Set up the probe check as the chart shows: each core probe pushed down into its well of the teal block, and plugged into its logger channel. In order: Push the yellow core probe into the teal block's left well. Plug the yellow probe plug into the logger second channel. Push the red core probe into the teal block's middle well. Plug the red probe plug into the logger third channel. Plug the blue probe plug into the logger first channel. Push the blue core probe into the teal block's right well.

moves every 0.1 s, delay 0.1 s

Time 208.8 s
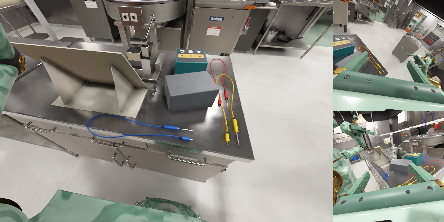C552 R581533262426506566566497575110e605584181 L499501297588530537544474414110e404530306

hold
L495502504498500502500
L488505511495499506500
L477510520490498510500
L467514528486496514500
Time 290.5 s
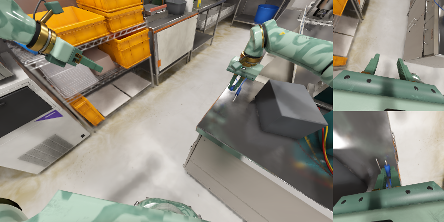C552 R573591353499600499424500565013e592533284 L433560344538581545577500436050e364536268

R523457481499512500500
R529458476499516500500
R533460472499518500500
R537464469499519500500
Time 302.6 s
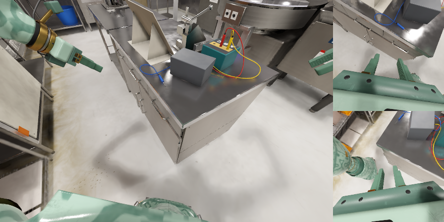C552 R587542315443580517529500596026e629524239 L433560344538581545577500436050e364536268

B510556419
B511555422
B510554424
B509552426
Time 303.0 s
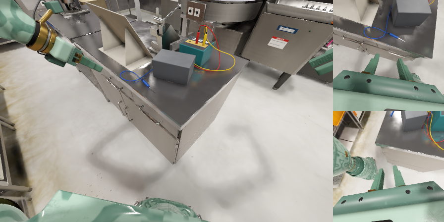C552 R587542315443580517529500596026e629524239 L433560344537581546577500436050e364536268

B509550428
B509548431
B508546434
B508544437
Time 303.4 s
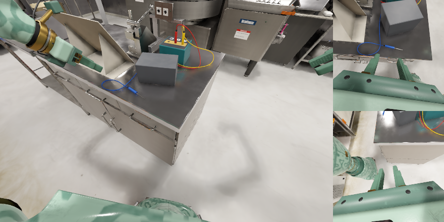C552 R587542315443580517529500596026e629524239 L433560344537581545577500436050e364536268

B507542441
B506539445
B506536449
B505533453
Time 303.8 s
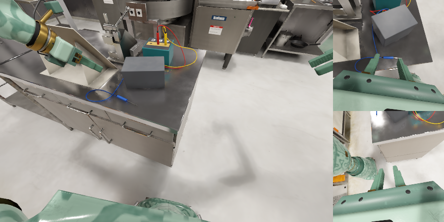C552 R587542315443580517529500596026e629524239 L433560344538581545577500436050e365536268

B505530458
B504526462
B503523466
B503520472
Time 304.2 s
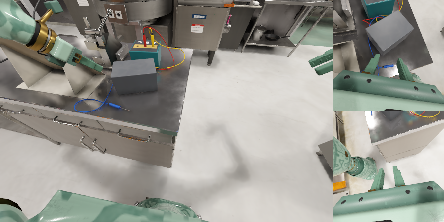C552 R587542315443580517529500596026e629524239 L433560344538581545577500436050e365536268

B502517477
B502513482
B501509487
B501506492
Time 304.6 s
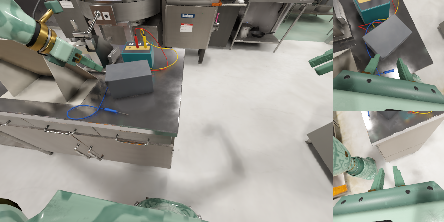C552 R587542315443580517529500596026e629524239 L433560344538581545577500436050e365536268

hold
hold
hold
hold
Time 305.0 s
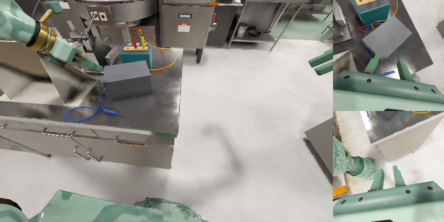C552 R587542315443580517528500596026e629524239 L433560344537581545577500436050e364536268

hold
hold
L496506493500505500500
L492513486501511500500
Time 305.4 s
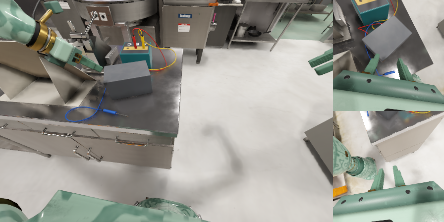C552 R587542315443580517528500596026e629524239 L432560343538581545576500435050e364536268

L486522477501518499500
L482530471501524499500
L481534469501525499500
L483536471501523499500
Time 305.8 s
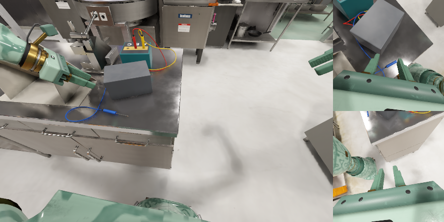C552 R587542315443580517528500596026e629524239 L426572332551580533554500416050e360535255

L490535480500518499500
L497534489500511499500
L503531496500505500500
L505527499500502500500
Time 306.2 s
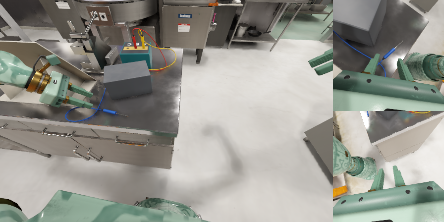C552 R587542315443580517528500596026e629524239 L423587325558579521534500406050e358533249

L505521500
L504514501
L502506501
hold
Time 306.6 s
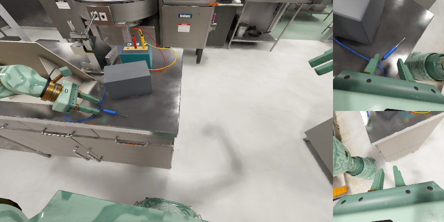C552 R587542315443580517528500596026e629524239 L425595325559579520532500405050e359536252

hold
L500500499500500500490
L502501500
L504501500
L505502500
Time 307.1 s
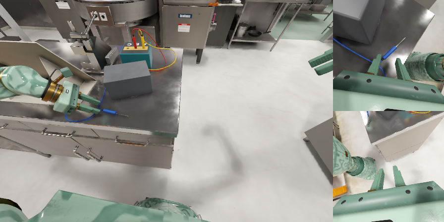C552 R587542315443580517528500596026e629524239 L425596325558579520532500405039e359536252

L505502501500499500500
L505502501
L505502500
L505502500
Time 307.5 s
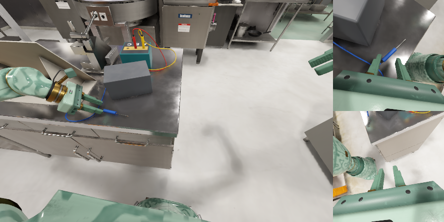C552 R587542315443580517528500596026e629524239 L427597326558579520533500406040e359537253

L505502500
L505502500500499501500
L504502500
L503503501500500500500
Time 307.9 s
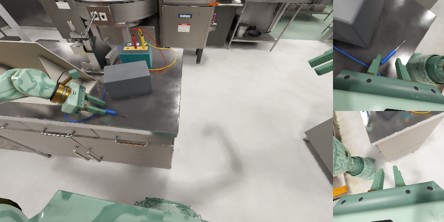C552 R587542315443580517528500596026e629524239 L430598326558579521534500406040e360538255

L502504500
L502505500
L502505500
L501505500
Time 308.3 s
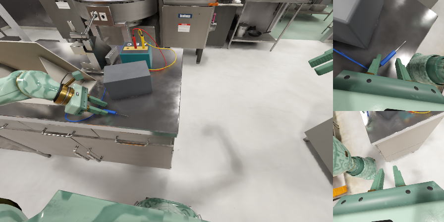C552 R587542315443580517528500596026e629524239 L431600326558579521534500406040e360539256

L501505500
L502505501
L502504501
L501504500
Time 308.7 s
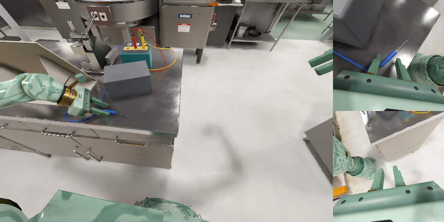C552 R587542315443580517528500596026e629524239 L432602326558579521534500406040e360540257

L501505500
L500505500
L500505500
L500505499
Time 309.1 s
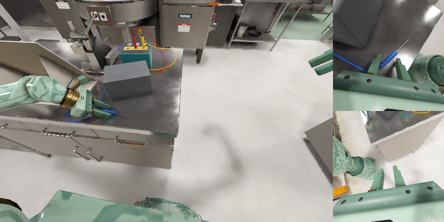C552 R587542315443580517528500596026e629524239 L432604326558579520534500406040e361540258

L500500500
hold
hold
hold
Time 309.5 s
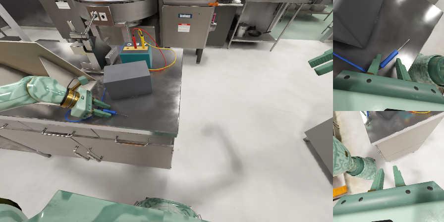C552 R587542315443580517528500596026e629524239 L432605327558579520534500406040e361541258

hold
hold
L500500499500500500460
hold
hold
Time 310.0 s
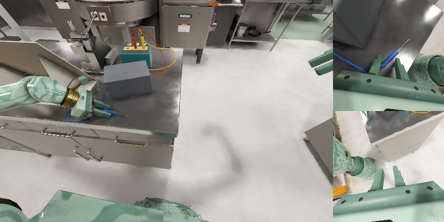C552 R587542315443580517528500596026e629524239 L432605327558579520534500406019e361541258

hold
hold
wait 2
L499499497500502500500
L499499493500504500500
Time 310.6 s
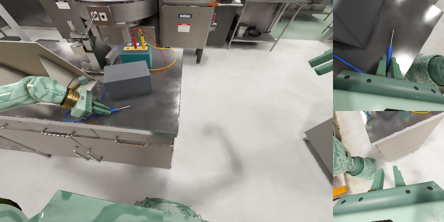C552 R587542315443580517528500596026e629524239 L432605326558579520533500406013e361541258

L498499489500507500500
L497499485500510500500
L497498485500510500500
L498495487500509500500
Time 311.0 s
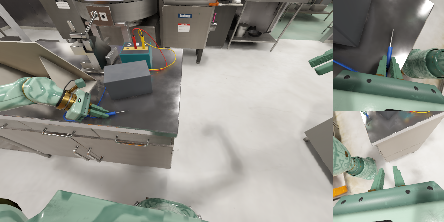C552 R587542315443580517528500596026e629524239 L431605322560579514524500403013e360539256

L498486491501506500500
L498475495502504501500
L499463498505505503500
L500454503509506504500
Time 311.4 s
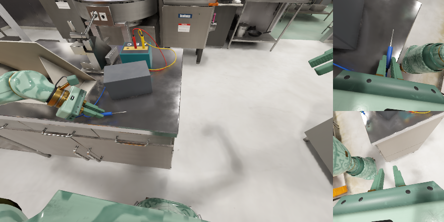C552 R587542315443580517528500596026e629524239 L430597318560580510513503401013e359537253

L500452510515509507500
L500454516520512511500
L501457524523513514500
L502460530524514515500
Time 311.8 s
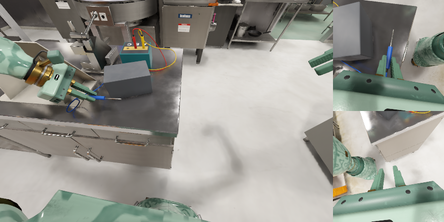C552 R587542315443580517528500596026e629524239 L430578322553583520498524403013e359534252

L503464536523515517500
L503467540523515519500
L504469545522514520500e517501539
L505471549521514521500
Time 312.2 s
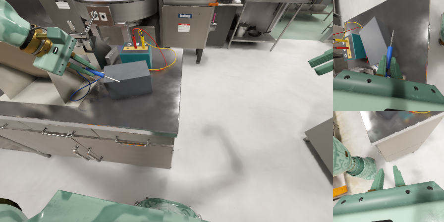C552 R587542315443581517528500596026e629524239 L431560341536584542463554424013e363537266

L505474554520514523500
L505478557518514524500
L506481560516513524500
L507483561515512524500
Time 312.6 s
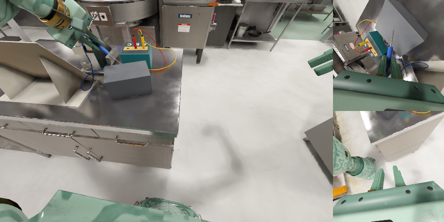C552 R587542315443581517529500596026e629524239 L433550365519579558429552452013e374535284

L507486561514511524500
L507489562513510524500
L507492562511509523500e542484528
L508496561509508522500e546479525
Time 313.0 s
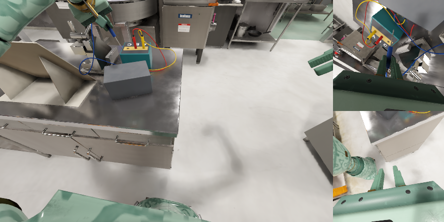C552 R587542315443581517529500596026e629524239 L437544393502571570408529474013e391530299

L507500556508507520500e546482519
L505505549507506516500e547490518
L503512534505504511500e536500513
L502518521503502507500e522507506
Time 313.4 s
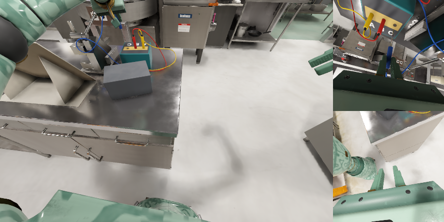C552 R587542315443580517529500596026e629524239 L439544414492565576401506484013e412522308

L500518511
L499515504501500501500
L499508500
hold
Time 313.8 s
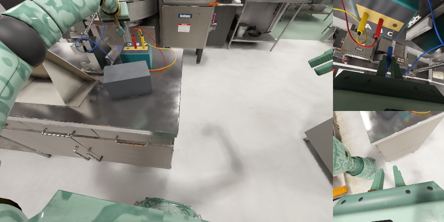C552 R587542315443580517528500596026e629524239 L440552420489562578401500486013e418525311

hold
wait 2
L499500500
hold
hold
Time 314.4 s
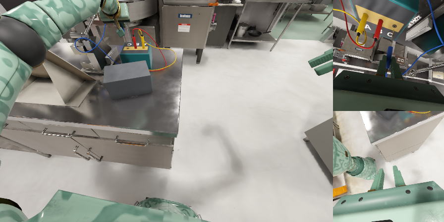C552 R587542315443580517528500596026e629524239 L440552420489562578401500486013e418526311

hold
L500500499
L499503500
L499505501
L499504502
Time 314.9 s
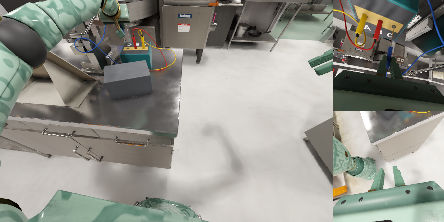C552 R587542315443580517528500596026e629524239 L439553421489562578401500486013e418526311

L500504502500500501500
L500504501
L499505500
L499505499
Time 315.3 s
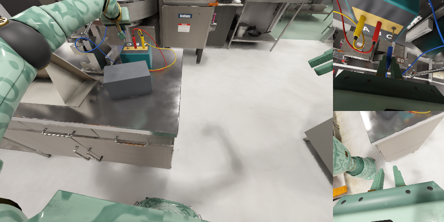C552 R587542315443580517528500596026e629524239 L439555422489562578401499486013e419527311

L500505499
L500508500
L500500500500500500500
hold
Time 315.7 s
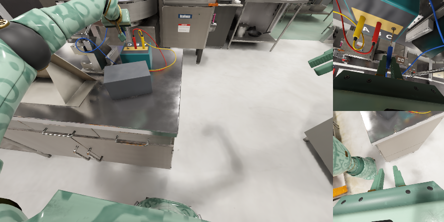C552 R587542315443580517528500596026e629524239 L439556422489561579401499487013e418528312

hold
L500500499
hold
hold
L500500499499500500500
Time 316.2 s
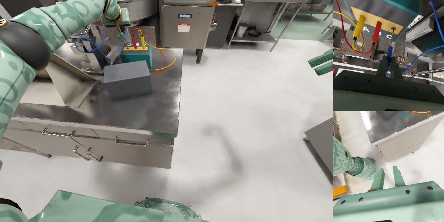C552 R587542315443580517528500596026e629524239 L439556422489561579401499487013e418528311

L500498499
L500497499
L501497497
L501499496
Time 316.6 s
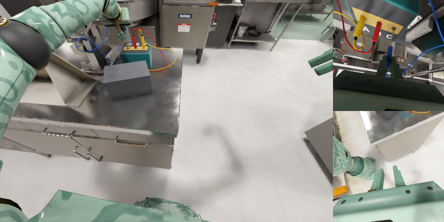C552 R587542315443580517528500596026e629524239 L439555421489561578401499487013e419527311

L500502498
L500504499
L500505500
L500506499
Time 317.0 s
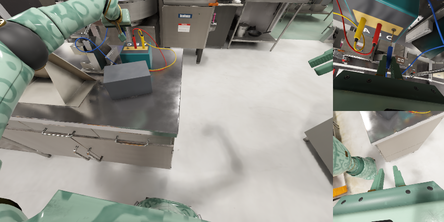C552 R587542315443580517528500596026e629524239 L440556421489561579401499487013e417527311

L500505499
hold
hold
hold
hold
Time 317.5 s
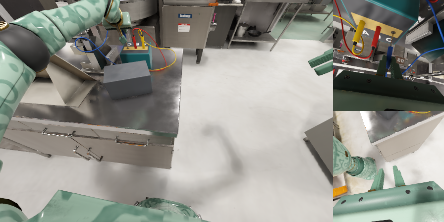C552 R587542315443580517528500596026e629524239 L440558421489561578401499487013e417529311

L500503499
L500508499
L500513499
L499516499
L499518498
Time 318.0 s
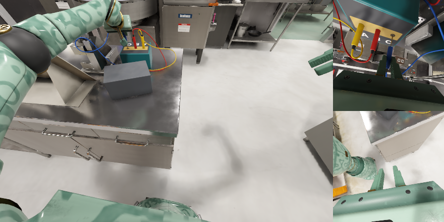C552 R587542315443580517528500596026e629524239 L440562421489561578401499487013e417530311

L499522499499499499500
L499525499
L499529499
L499526499
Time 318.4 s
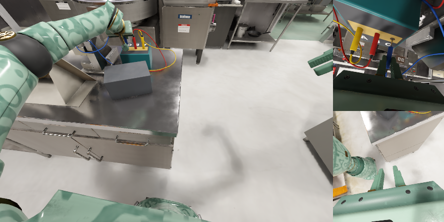C552 R587542315443580517528500596026e628524240 L440565422489558581401500487013e416533312

L499514498
L499507498498500500500
L499505498
L499503498
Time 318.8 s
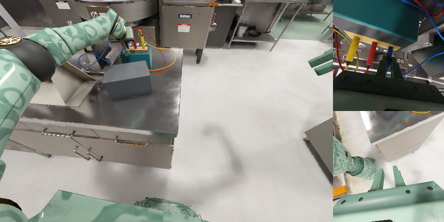C552 R587542315443580517528500596026e628524239 L440571421489559580401500487013e416535311

L499501498
hold
hold
L500499499500500500500
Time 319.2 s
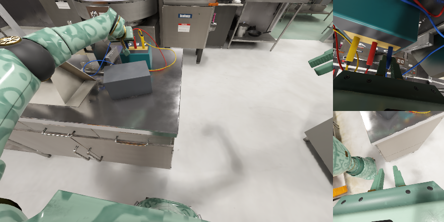C552 R587542315443580517528500596026e629524239 L440571421489560579401500487013e416535311

hold
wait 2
L499499499500500500513
hold
hold
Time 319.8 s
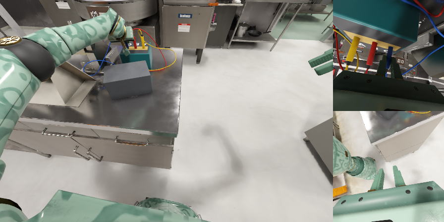C552 R587542315443580517528500596026e629524239 L440571421489560579401500487025e416535311

hold
L500499498
L501496494499500500500
L501491489
L501485484
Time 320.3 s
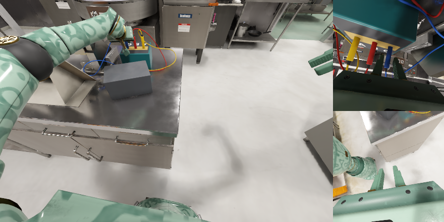C552 R587542315443580517528500596026e629524239 L440570420489560579401500487026e415534310

L502480480
L502474477499500500500
L502471475
L501472471498502500500
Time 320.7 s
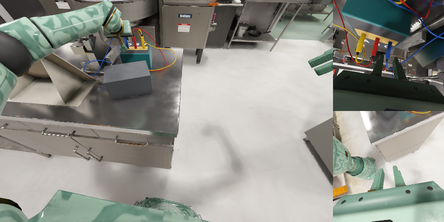C552 R587542315443580517528500596026e629524239 L441561411489561579401500487026e407528307

L498479465496505500500
L495490457494507499500
L493501451492509499500
L492508447491511500500
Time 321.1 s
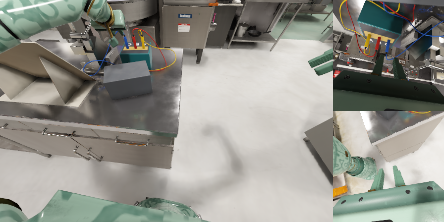C552 R587542315443580517528500596026e629524239 L440553396494564576400500493026e394522300

L492511447491511500500
L492512450492510500500
L493510456492509500500
L495507467494507500500
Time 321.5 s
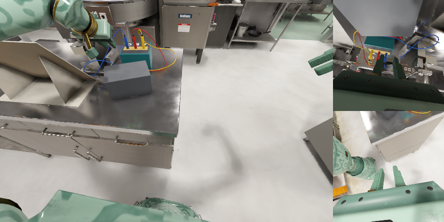C552 R587542315443580517528500596026e629524239 L437557373506573568400500508026e379524288

L496505479496505501500
L498503490
hold
hold
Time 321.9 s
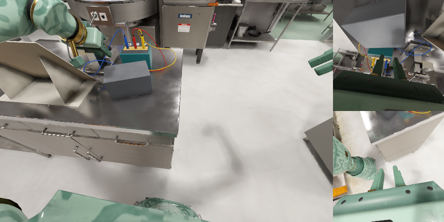C552 R587542315443580517528500596026e629524239 L435559363510577563401500516026e374525282

hold
hold
hold
hold
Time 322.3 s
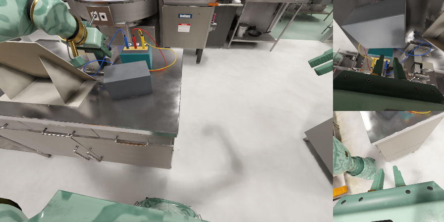C552 R587542315443580517528500596026e629524239 L435559363510577563401500516026e374525282

hold
hold
hold
hold
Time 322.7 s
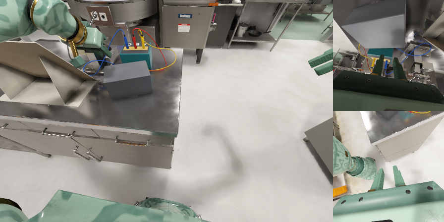C552 R587542315443580517528500596026e629524239 L435559363510577563401500516026e374525282

done
